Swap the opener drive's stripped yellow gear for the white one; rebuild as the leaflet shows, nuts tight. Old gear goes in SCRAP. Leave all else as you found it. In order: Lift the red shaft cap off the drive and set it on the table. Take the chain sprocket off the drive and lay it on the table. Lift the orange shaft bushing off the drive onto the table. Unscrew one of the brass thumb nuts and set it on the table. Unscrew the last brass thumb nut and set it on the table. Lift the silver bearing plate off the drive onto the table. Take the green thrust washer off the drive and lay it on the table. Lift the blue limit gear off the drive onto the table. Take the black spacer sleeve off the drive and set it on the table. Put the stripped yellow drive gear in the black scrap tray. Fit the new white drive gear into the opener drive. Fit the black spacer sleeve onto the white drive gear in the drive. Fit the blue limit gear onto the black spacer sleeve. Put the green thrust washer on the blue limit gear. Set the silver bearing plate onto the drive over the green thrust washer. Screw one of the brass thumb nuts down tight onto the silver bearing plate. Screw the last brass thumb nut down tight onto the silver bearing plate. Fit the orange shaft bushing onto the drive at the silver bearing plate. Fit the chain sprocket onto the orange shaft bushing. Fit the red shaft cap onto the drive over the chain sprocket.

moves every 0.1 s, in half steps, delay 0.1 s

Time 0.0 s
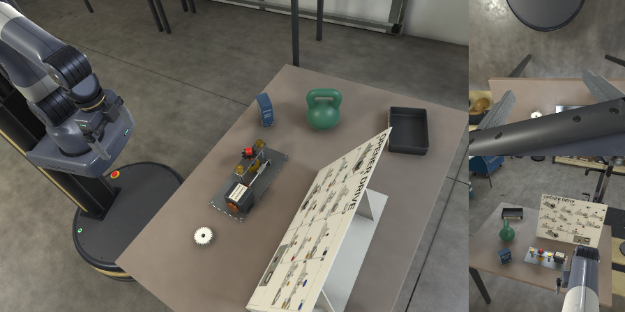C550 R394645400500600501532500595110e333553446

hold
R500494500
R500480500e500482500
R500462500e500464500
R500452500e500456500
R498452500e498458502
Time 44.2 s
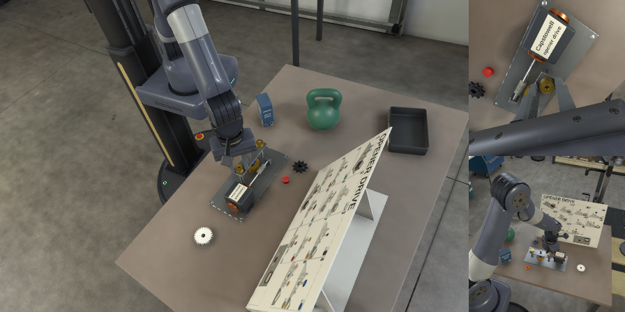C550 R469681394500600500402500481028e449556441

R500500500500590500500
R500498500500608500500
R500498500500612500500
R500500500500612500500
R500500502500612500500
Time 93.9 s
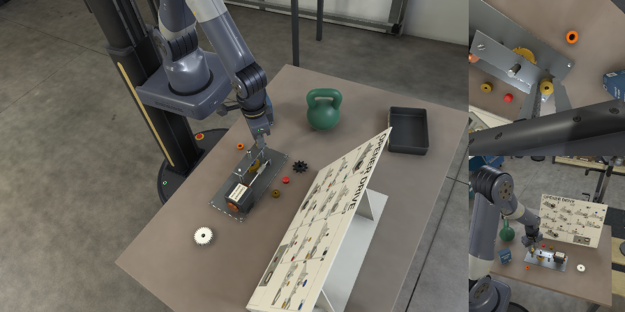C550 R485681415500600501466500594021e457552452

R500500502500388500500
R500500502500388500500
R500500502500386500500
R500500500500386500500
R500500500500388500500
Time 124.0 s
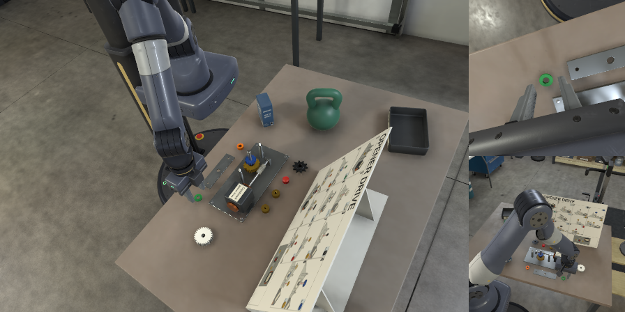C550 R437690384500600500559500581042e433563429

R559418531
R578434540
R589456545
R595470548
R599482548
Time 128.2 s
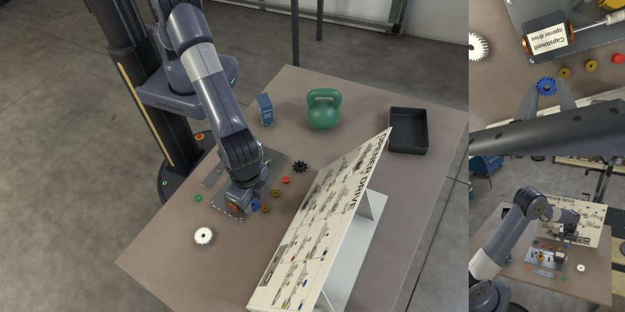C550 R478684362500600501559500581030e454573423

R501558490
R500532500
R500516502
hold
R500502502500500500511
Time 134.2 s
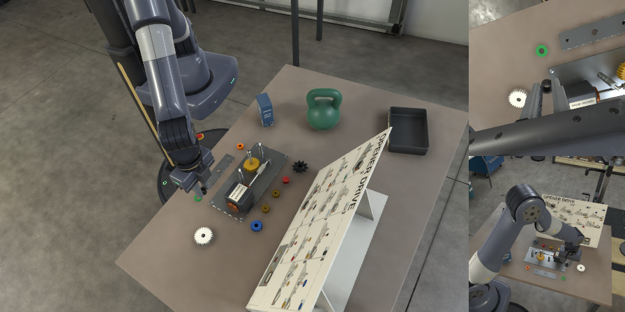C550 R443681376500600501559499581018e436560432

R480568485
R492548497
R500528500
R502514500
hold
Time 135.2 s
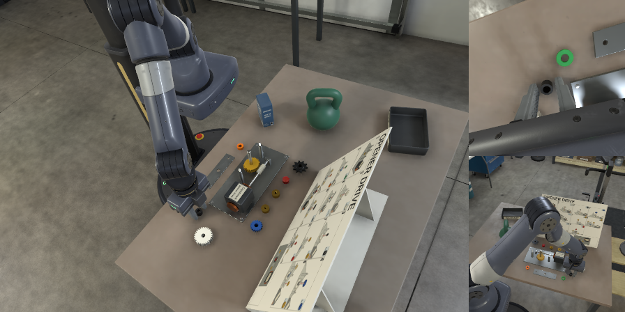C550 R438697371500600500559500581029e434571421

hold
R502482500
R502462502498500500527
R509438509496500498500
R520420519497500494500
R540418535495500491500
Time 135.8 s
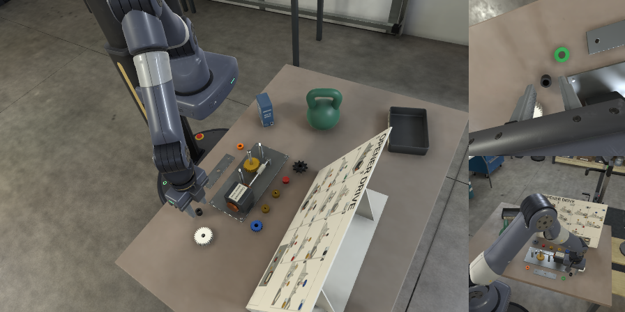C550 R439689372500600499559501581043e434566426

R557432549495500491500
R568450558495500493500
R575464563495500493500
R579476566495500491500
R579484566495500491500
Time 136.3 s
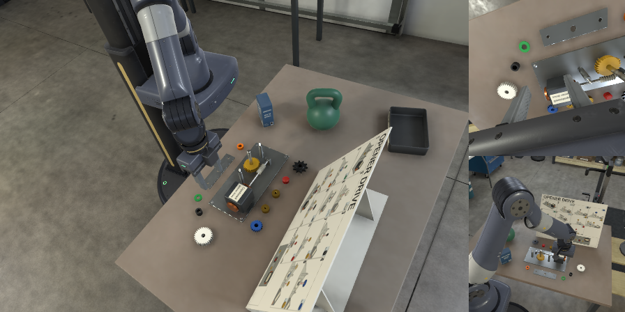C550 R454673385507600494559501581056e438552444

R580490568495500491500
R577496566495500491500
R564510554497500492500
R546526538497500494500
R524556521
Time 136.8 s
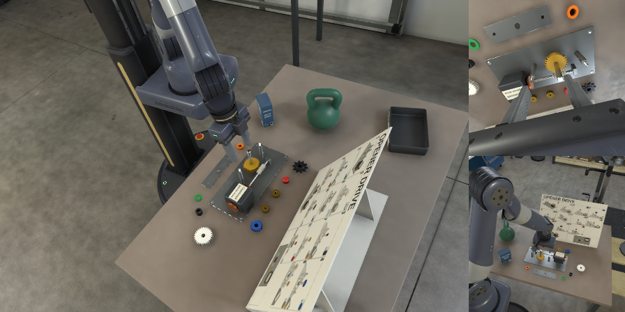C550 R474672402514598489559501581056e444547455

R507580507
R500584500
R498568500
R498538500
R500516500
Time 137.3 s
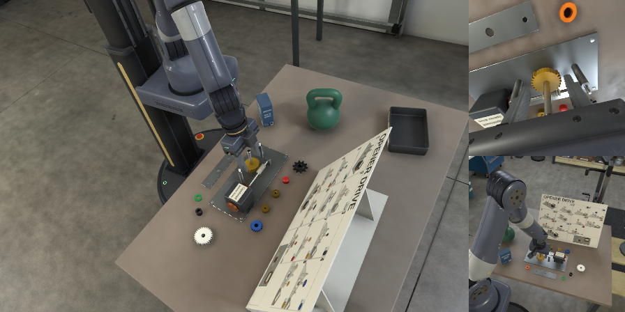C550 R477690404515598488559500581056e452556443

hold
hold
R498498500500500498460
R498498500500500498460
R500500502500500500460
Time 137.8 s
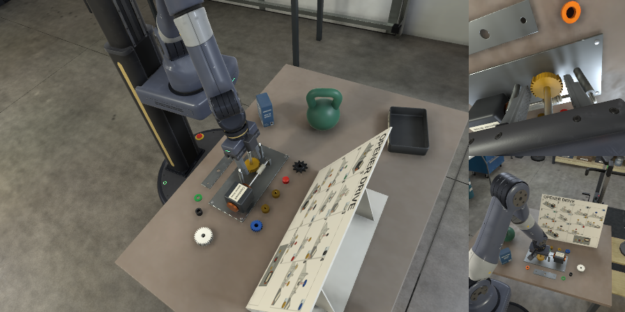C550 R477692404516598488559500581055e453557441

R500500502500500500460
R500500500500500500490
R498500500500500500490
R500500500500500500490
hold
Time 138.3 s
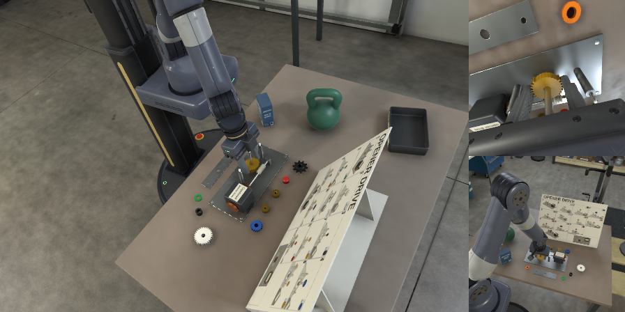C550 R477692404516598488559500581047e453557441

hold
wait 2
R500480502
R500456502
R498434500
R498422500
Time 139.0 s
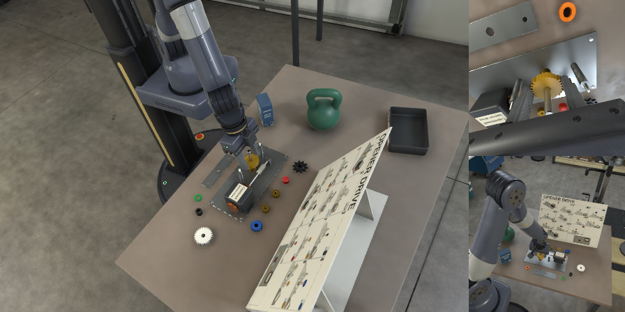C550 R477686404516598488559500581047e451554444

R498430500
R500450502
R500474500
R500490500
hold
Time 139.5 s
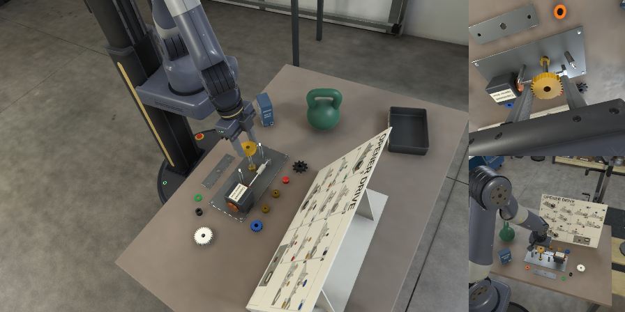C550 R477673404516598488559500581047e445547456

hold
R520496500500498500500
R546492500500496500500
R575494499500494500500
R597498500500492500500
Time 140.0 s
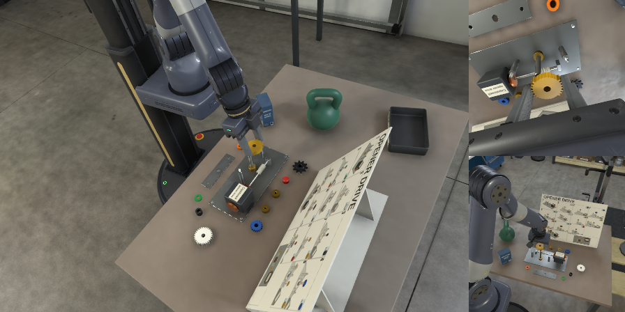C550 R483672404516598489558500582047e447548456

R605500500500492500500
R606500503500492498500
R608500505500492498500
R604500504498492498500
R604498506500492500500
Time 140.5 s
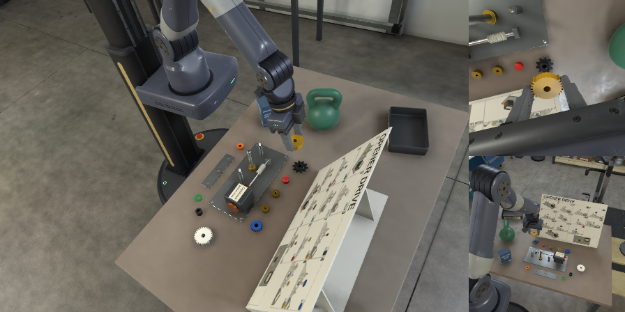C550 R512672405517598490551500586047e461553454

R606498507500492500500
R608498509500492498500
R605500513500490498500
R603500516500490498500
R603498518498492498500
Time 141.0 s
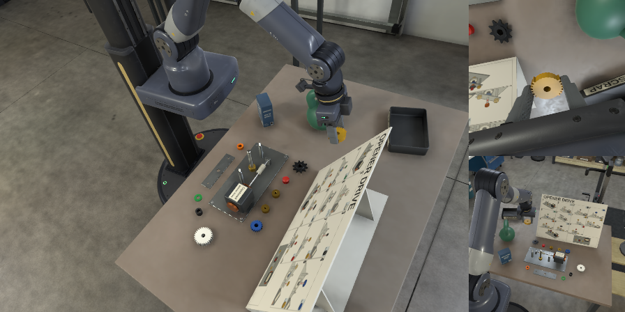C550 R541672407517598491544500590047e476562452

R602498520498492498500
R602498524500492500500
R599500528500492500500
R599502532500492498500
R599508534500492498500
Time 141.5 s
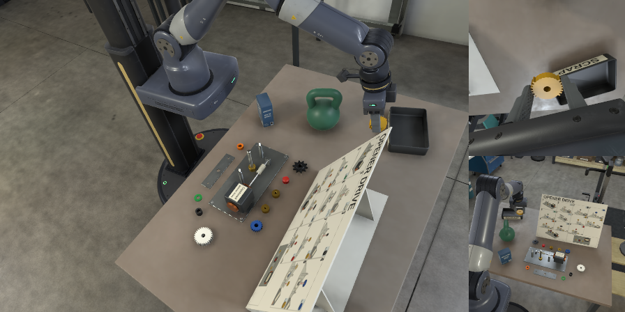C550 R569672413518598492537501593047e491574454

R595516532500492498500
R589532529500492498500
R578546525500492498500
R550550518500494498500
R523544509500496498500
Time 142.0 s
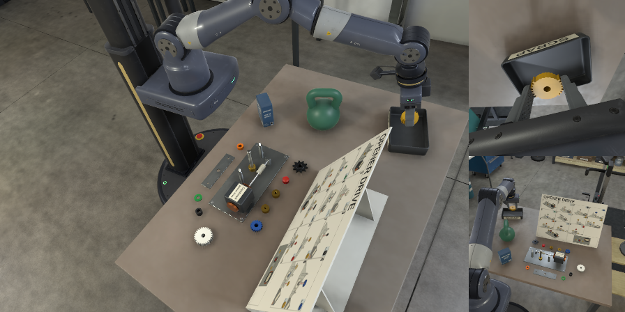C550 R593681421518598494530500595047e506596456

R506524501
hold
hold
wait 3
R496496500
hold
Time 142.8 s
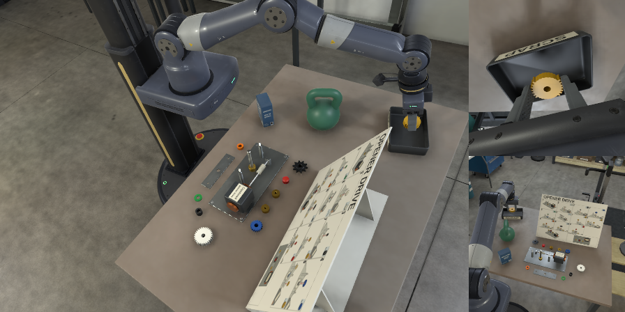C550 R594685422519598494529500596047e509602456

hold
hold
R494504497
R492514497
R494536497
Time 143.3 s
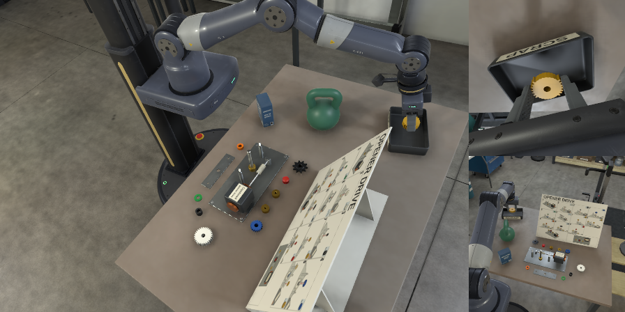C550 R594686421519598494529500596047e509602456

R496556500
R496546500
R498518500498500500500
R498504500
R498504500
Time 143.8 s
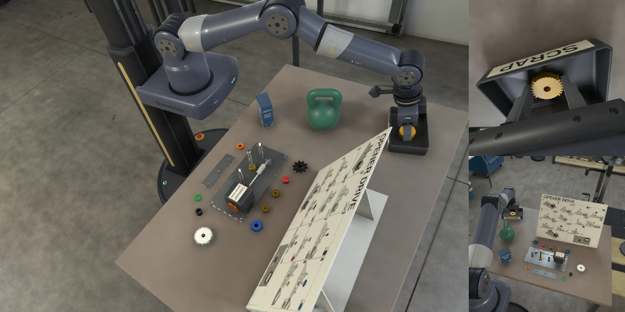C550 R593695421519598494529500596047e510606455

R498506500
hold
hold
R498504500
R498502500500500502510
R498502500500500502509
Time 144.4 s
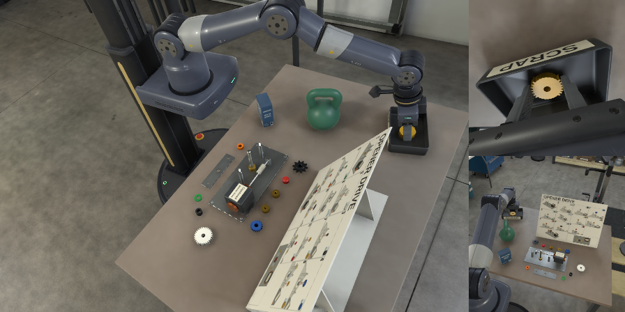C550 R593695421519598494529500596047e510607455

hold
hold
hold
hold
R498466502
R494434499500500500504
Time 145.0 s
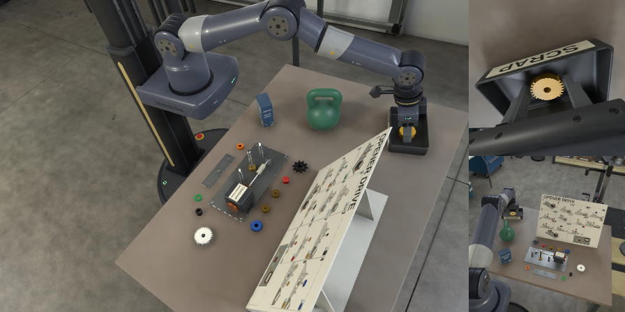C550 R593696421518598494529500596056e510608455

R479412493500502500500
R457414489502504502500
R432426482502506502500
R414444476502506502500
R402460474502504504500
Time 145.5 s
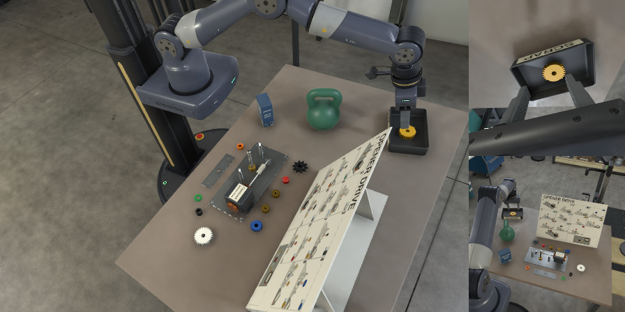C550 R585676419517598494532500595060e503589456

R397470471502504504500
R395480471502506504500
R395484471502506504500
R393490471502506504500
R393492471502506504500
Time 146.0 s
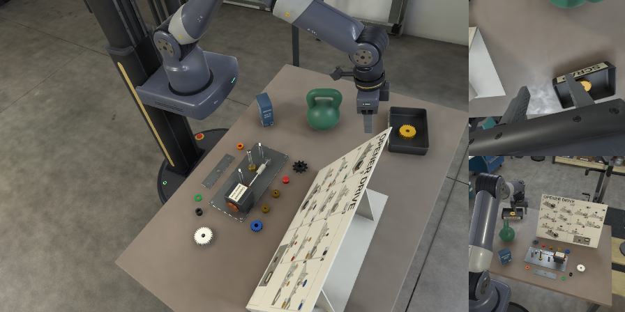C550 R558669411514599495536500593060e487570454

R393494471500506504500
R396496473500504504500
R393498471502506504500
R393498469502506502500
R395498469502506502500
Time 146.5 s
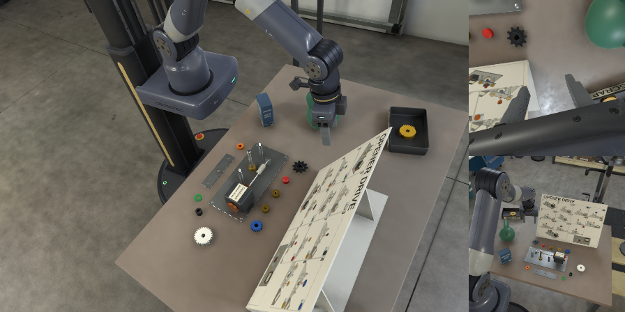C550 R532668405511599494540500592060e472560452

R393498467502506504500
R393498467502506504500
R395498465502504504500
R396498463502504504500
R396500461502506504500
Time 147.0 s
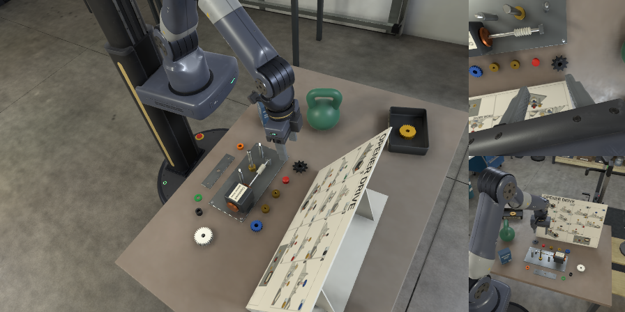C550 R502668395509600496545500589060e459555449

R398500460502506504500
R400500458502506504500
R403498454502506504500
R403498448500506504500
R406500442500506504500
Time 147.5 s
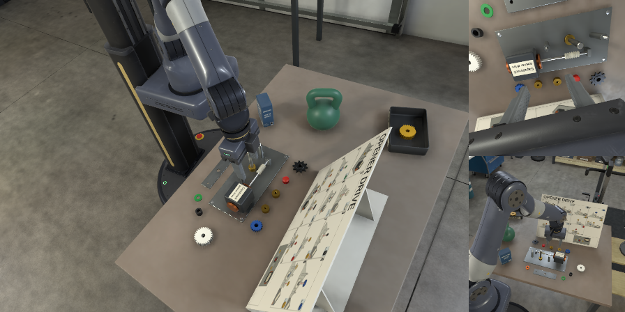C550 R474668384506600497550499587060e448554444

R411500437502506504500
R420504428502504504500
R427510423502504504500
R434528426502506504500
R442548433502506502500
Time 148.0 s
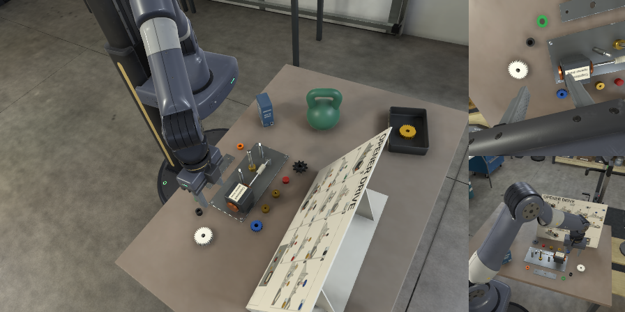C550 R452669365503600499554500584060e439560432

R456570448500506502500
R468586464500506504500
R484574484500504504500
R495556495
R500526500
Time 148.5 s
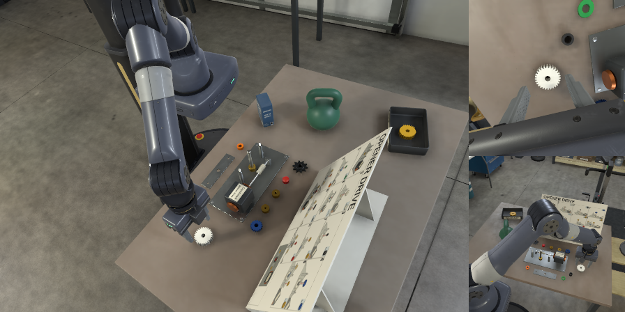C550 R441687353500600500558500581060e435575417

R500508500500502500500
hold
hold
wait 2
R502498502
R503498504
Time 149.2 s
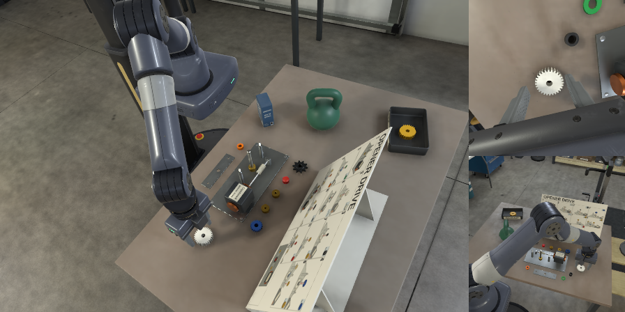C550 R441691352500600500559500581060e435577416

hold
hold
hold
R502510498
R506520497
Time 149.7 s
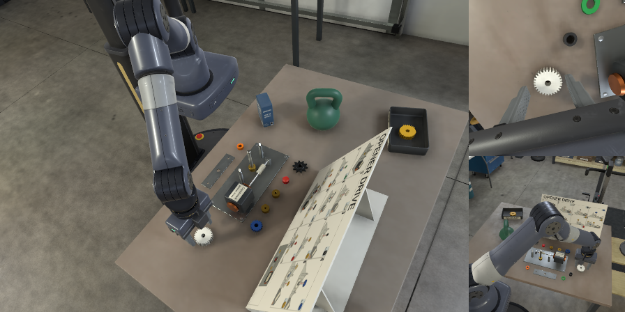C550 R441691353500600500559500581060e436577416

R506524499
R502524500
R500516500
R500508500
hold
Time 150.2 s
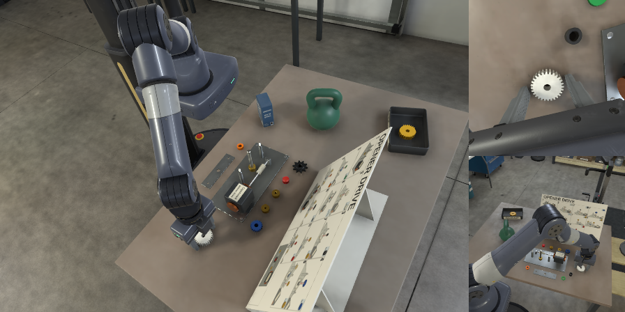C550 R442696352500600500559500581060e436581414

hold
R500498502500500500460
R500498502500500500460
R500498502500500500460
R500498502500500500490
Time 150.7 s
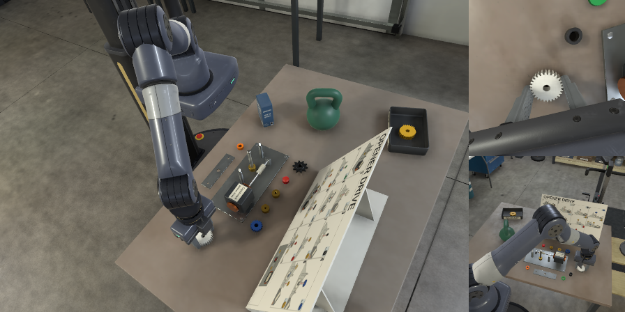C550 R442697352500600500559500581047e436581413

R500498502500500500490
R500498502500500500490
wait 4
R500478502
R503452506
R514428520
R524420537
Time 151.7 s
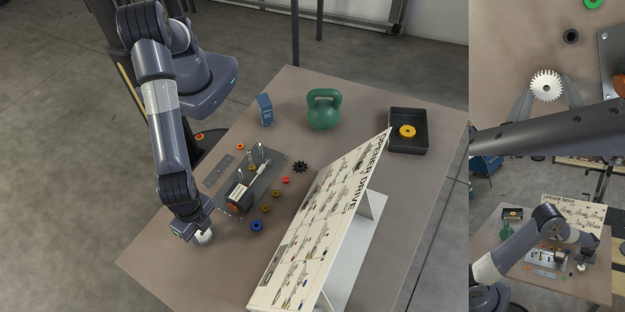C550 R442692352500600500559500581047e436578415

R536422555
R544438568500500500500
R551452577
R554464583
R556474585
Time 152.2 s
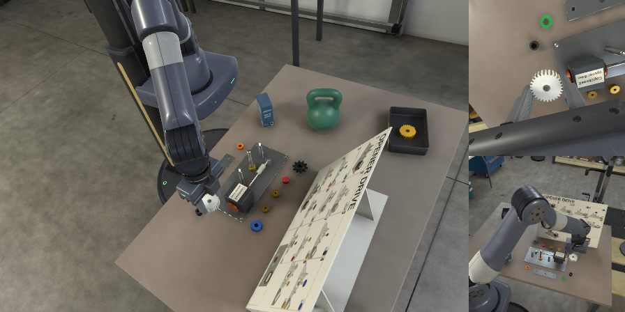C550 R452674367500600500559501581047e440562431

R556482585
R558486588
R558490588
R556496585
R553500581
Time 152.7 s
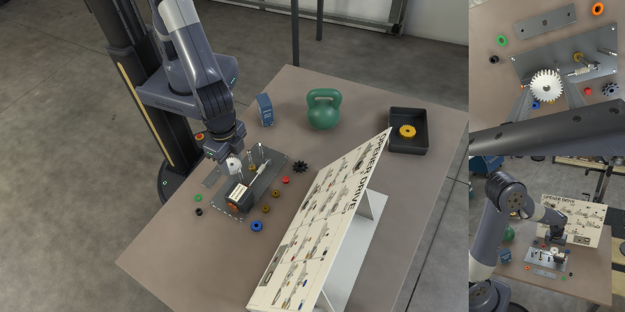C550 R468670391499600500559501581047e446552446

R539510561
R524518537
R510514515
hold
hold
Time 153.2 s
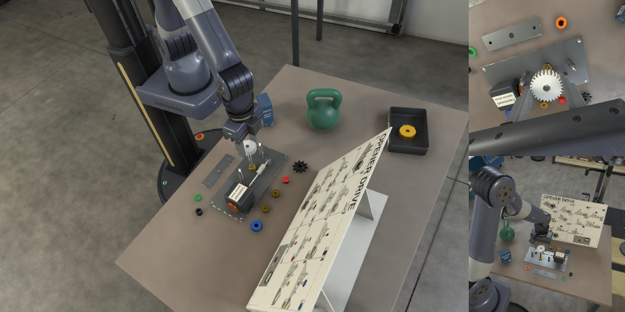C550 R477672404499600500559501581047e450550452

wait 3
R498500500
hold
hold
R500500500
hold
R500500500
R500502500
R500504502
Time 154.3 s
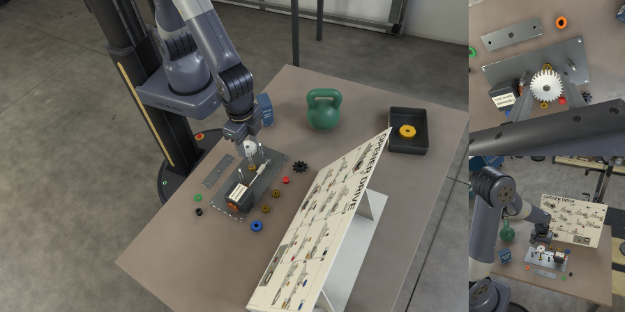C550 R477673404499600500559500581047e450550452

R500508502
R500514500
R500528500
R500540502
R500554502
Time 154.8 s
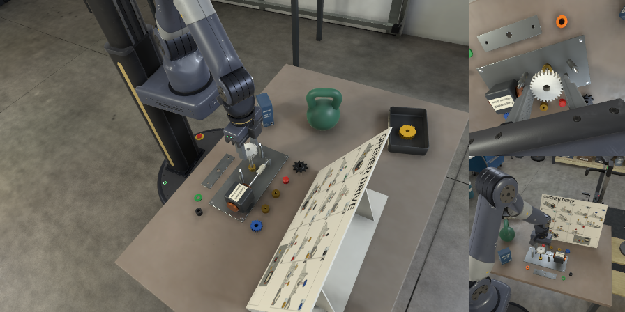C550 R477676404499600500559500581047e452552450

R500560500
R498556500
R500542500
R500526502
R500512502
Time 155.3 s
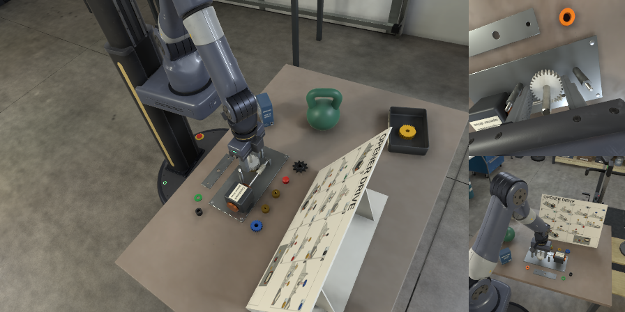C550 R477690404499600500559500581047e457559441

R498504500
R498504500
hold
R500502502
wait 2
R500502502500498498510
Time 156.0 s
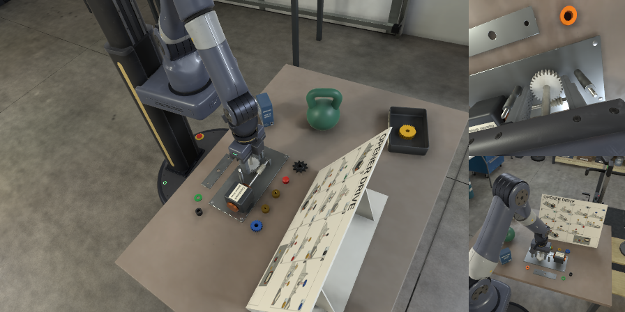C550 R477692404499600500559500581047e457560439

R500502502500498498509
R498502500500500500500
hold
R500498500
hold
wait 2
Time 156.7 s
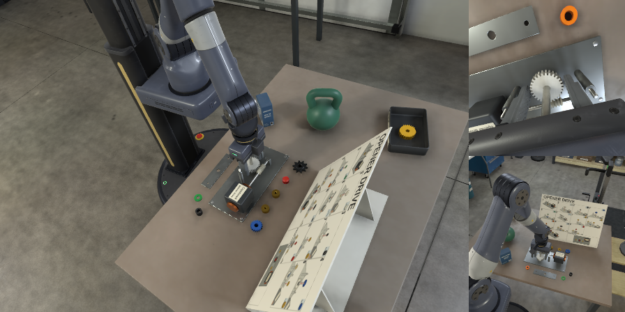C550 R477693404500600500559500581056e457560439

R498470502
R498438502
R500414500
R496408498
R480428483
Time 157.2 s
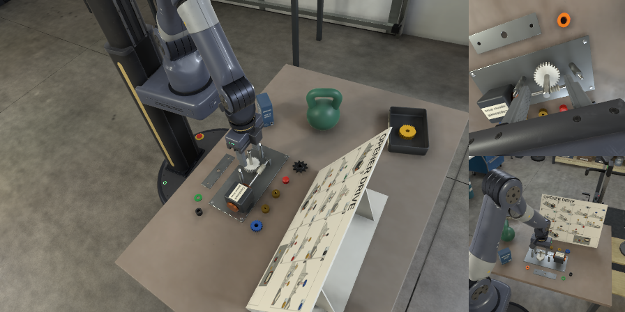C550 R477679404500600500559500581056e453554446

R458458467500500500475
R436484446
R419500434
R414510429
R414514429
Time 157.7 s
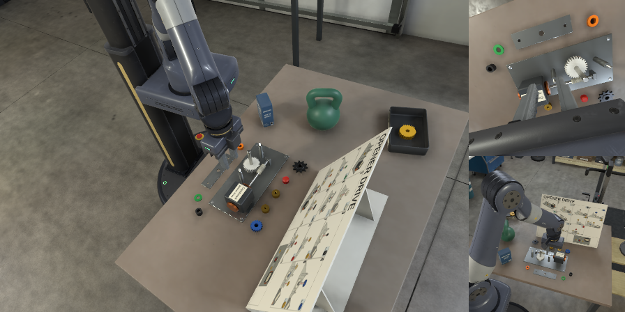C550 R462671392500600500559500581031e444551447

R414524429
R419534434
R429552441
R441566451
R463566469
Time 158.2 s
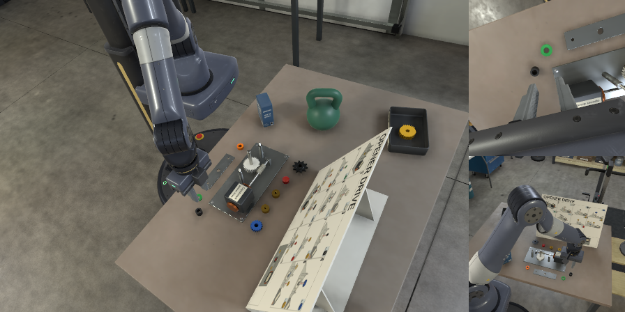C550 R441681374501600500559499581031e436560433

R484552486
R496528498
hold
hold
hold
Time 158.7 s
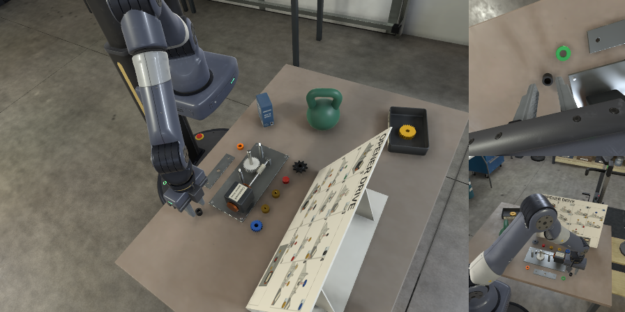C550 R438690371500600500559500581031e434567424

hold
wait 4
R502520502
R502538502
R500532502
R500512502
